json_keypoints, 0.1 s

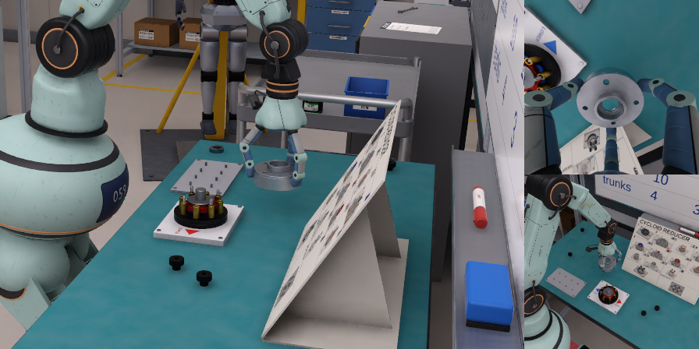R 401 -59 90, 1 1 -100, 96 27 1, 87, tips 0 -53 146, 44 24 146, -45 26 146. Base. Camera 663 -1606 656, -17 92 -34, 98 20 5
{"arm": {"points": [399.8, -59.4, 209.6, 349.8, -73.5, 88.8, 453.0, -44.0, 90.3], "thumb": [0.0, -52.9, 146.5], "index": [43.6, 24.4, 146.4], "middle": [-45.5, 25.8, 146.4]}, "base": [0.0, 0.0, 0.000]}

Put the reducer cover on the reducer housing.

{"arm": {"points": [343.7, -94.5, 221.6, 298.8, -104.2, 101.5, 388.9, -83.5, 101.7], "thumb": [0.0, -31.4, 143.5], "index": [14.8, 9.2, 138.5], "middle": [-15.5, 9.4, 139.6]}, "base": [-0.2, -0.2, 0.000]}
